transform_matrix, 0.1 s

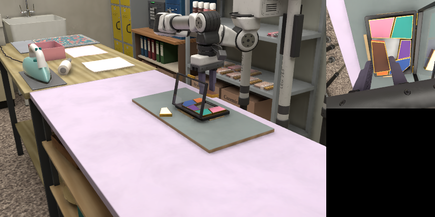R 589 316 81, 0 1 -100, 96 27 0, 34. Camera 1139 1324 468, -33 -87 -37, -93 37 -3
matrix: -0.268 0.963 0.001 0.589 0.963 0.268 0.011 0.316 0.010 0.004 -1.000 0.081; gripper: 0.034

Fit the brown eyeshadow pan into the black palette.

matrix: -0.325 0.946 -0.004 0.589 0.945 0.325 0.017 0.311 0.017 0.002 -1.000 0.054; gripper: 0.032
